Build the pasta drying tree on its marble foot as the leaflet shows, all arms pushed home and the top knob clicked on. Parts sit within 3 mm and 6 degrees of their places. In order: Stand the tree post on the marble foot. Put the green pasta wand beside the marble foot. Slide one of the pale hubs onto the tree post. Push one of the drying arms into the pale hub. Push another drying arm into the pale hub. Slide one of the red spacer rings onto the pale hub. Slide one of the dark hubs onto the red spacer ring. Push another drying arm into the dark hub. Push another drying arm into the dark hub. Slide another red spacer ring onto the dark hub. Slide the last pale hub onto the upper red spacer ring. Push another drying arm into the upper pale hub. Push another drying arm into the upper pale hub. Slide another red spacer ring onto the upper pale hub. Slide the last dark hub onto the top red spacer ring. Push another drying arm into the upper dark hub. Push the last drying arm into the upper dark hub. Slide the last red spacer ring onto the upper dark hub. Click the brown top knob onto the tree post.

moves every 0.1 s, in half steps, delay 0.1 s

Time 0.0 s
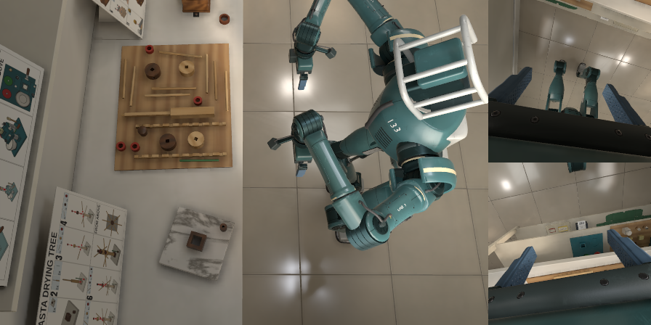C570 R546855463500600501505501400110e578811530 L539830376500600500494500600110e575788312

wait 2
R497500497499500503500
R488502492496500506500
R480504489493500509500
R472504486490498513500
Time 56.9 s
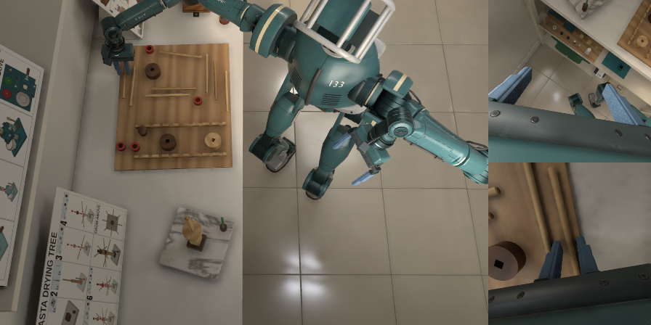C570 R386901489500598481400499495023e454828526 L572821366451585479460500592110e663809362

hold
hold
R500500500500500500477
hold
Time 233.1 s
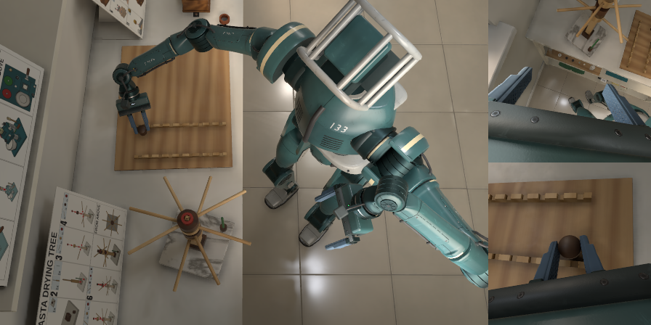C570 R410893426520578441405501469032e466822481 L548787315448585491484500599110e636775289

R518394471
R531396444e501444532
R542404424
R545408416499502498500
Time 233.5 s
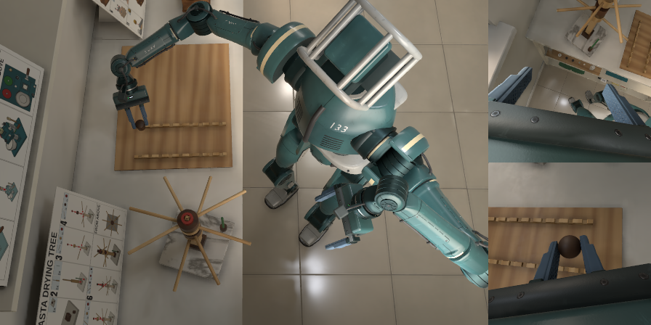C570 R414872418519578441405500469032e466811488 L548787315448585491484500599110e636775289

R548414413
R548416413
R548418413498502501500
R547420411
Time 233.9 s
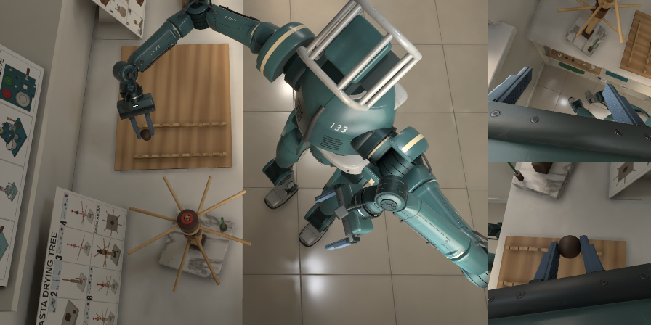C570 R423854400519578440404500471032e464808487 L548787315448585491484500599110e636775289

R548424408
R549424406499502498500
R547428406
R551428405500502500500
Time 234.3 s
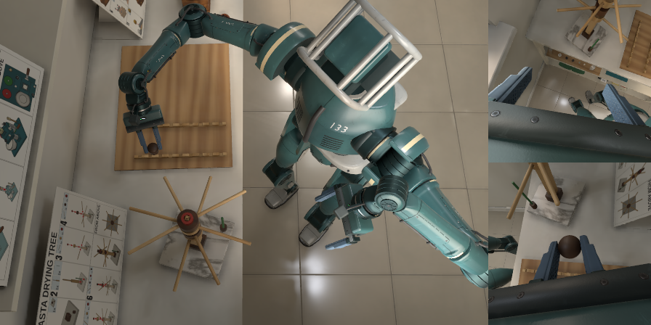C570 R433838380518578439404500472032e458811475 L548787315448585491484500599110e636775289

R551430405500502500500
R552432402
R551436400500502500500
R552438398
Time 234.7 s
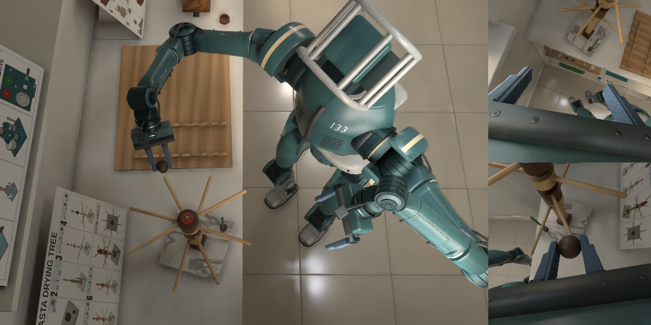C570 R443823359517578439404500473032e452810456 L548787315448585491484500599110e636775289

R554440395498502501500
R552444398498504501500
R551448400
R548456408
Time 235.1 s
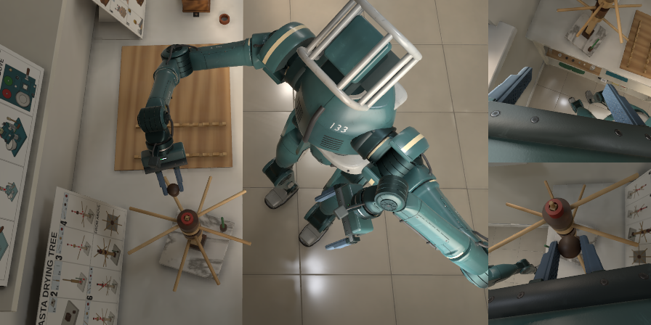C570 R454811337515577439403500475032e451804434 L548787315448585491484500599110e636775289

R537470428500502500500
R522480454
R510490478
hold
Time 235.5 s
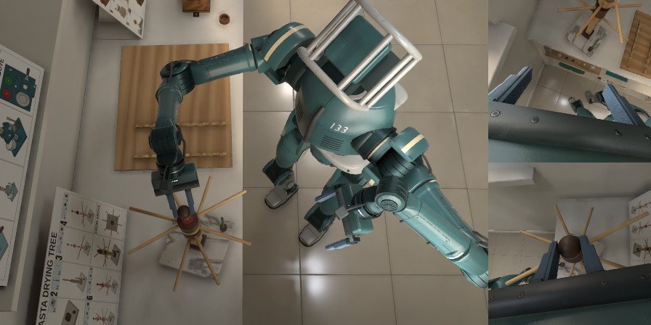C570 R461805324515578439403500476032e453800422 L548787315448585491484500599110e636775289

hold
hold
R501508502499500498500
R502516504
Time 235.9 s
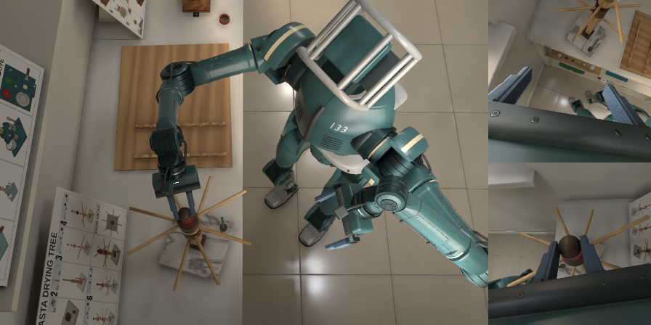C570 R461805324515577438403500476032e453800423 L548787315448585491484500599110e636775289

R500524504499500498500
R499524503
R500522500
R500518500
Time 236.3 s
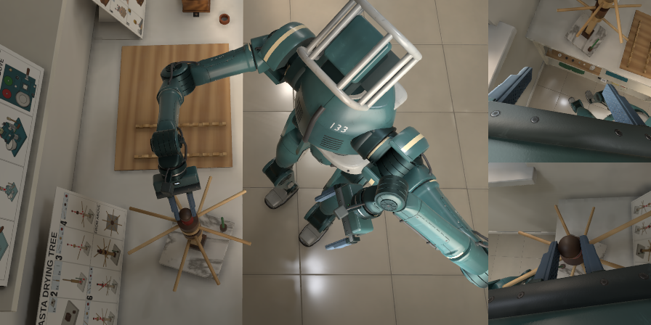C570 R461810324515577438403500476032e452803424 L548787315448585491484500599110e636775289

R500510500
R500504500
hold
hold
R500506500
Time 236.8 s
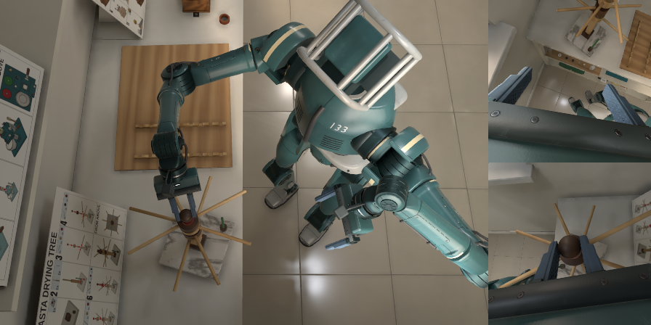C570 R461811324515577438403500476032e452804425 L548787315448585491484500599110e636775289

R500512500
R500518500
R500522500502500499500
R498530501
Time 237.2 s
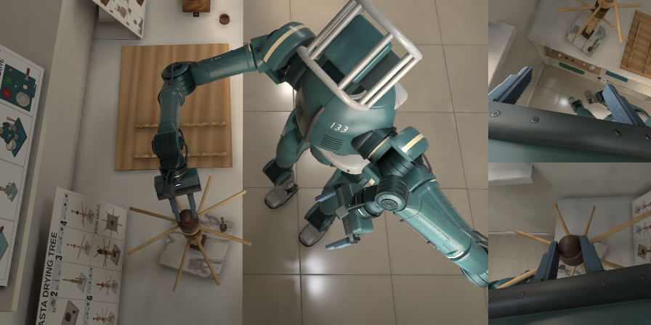C570 R461812324515576437403500476032e452805425 L549787316448585491484500599110e636775289

R498534501
R498534501
hold
hold
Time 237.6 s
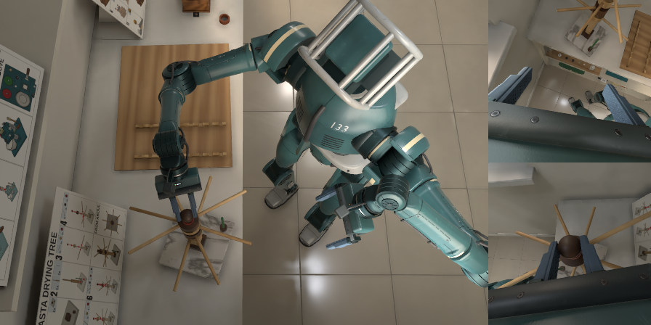C570 R462813324516575436403500476032e452806426 L549787316447585491484500599110e636775289

R497528499
R497520499
R497514499
R497506499
R498500501
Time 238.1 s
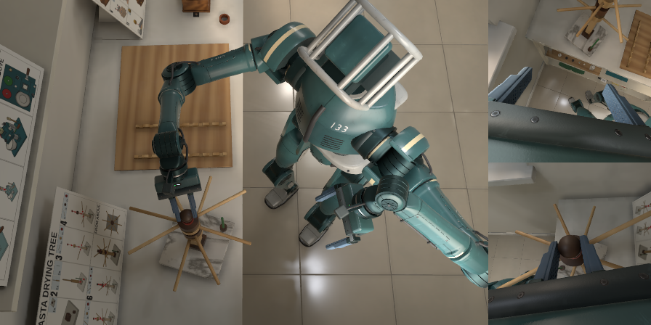C570 R461813324516576437403500476032e452805425 L548787315448585491484500599110e636775289

R500494500
hold
hold
R501494502
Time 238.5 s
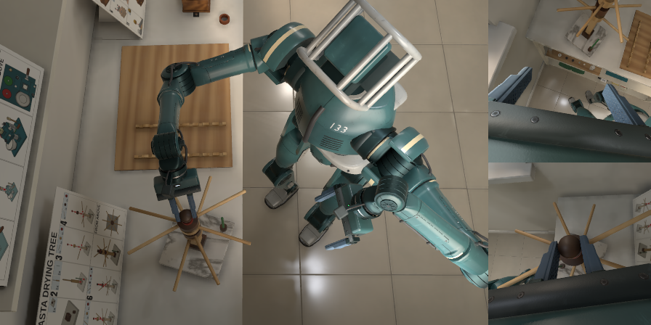C570 R461812324516577439403501476032e453804425 L548787315448585491484500599110e636775289

hold
hold
hold
R500502500
R500506500
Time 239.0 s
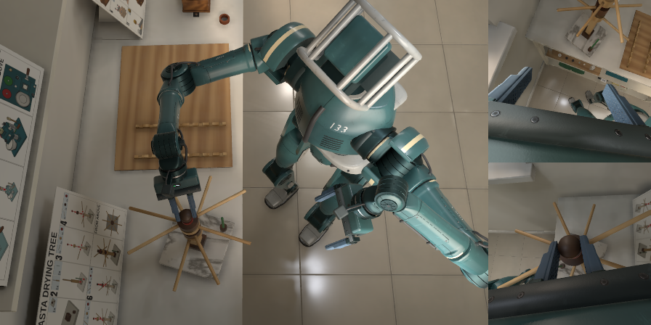C570 R461812324516577438403501476032e452804425 L548787315448585491484500599110e636775289

hold
R501502502500500500512
hold
hold
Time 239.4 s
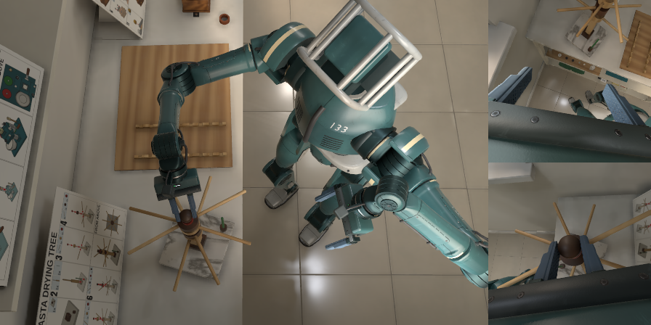C570 R461813324516577438403501476040e452804425 L548787315448585491484500599110e636775289

R500502500
hold
hold
R498490510
R494474522
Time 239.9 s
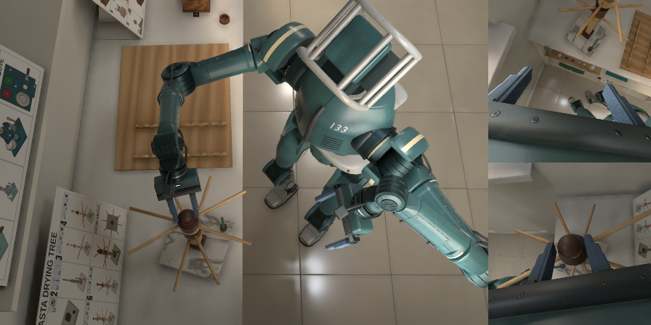C570 R461812325516577438403501476044e452804425 L548787315448585491484500599110e636775289

R488446544
R484428561
R480418571
R480424571
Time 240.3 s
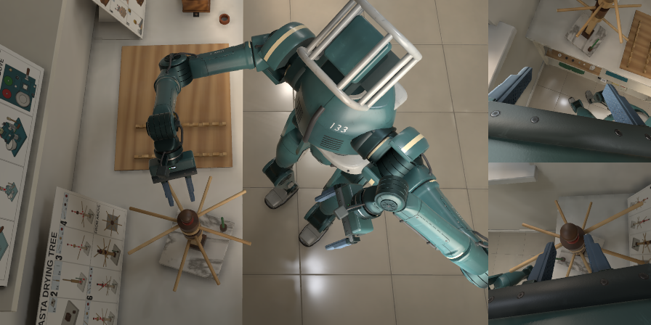C570 R458799336515577438403501477044e450798432 L548787315448585491484500599110e636775289

R484444555
R491466534
R495484515
R498494505
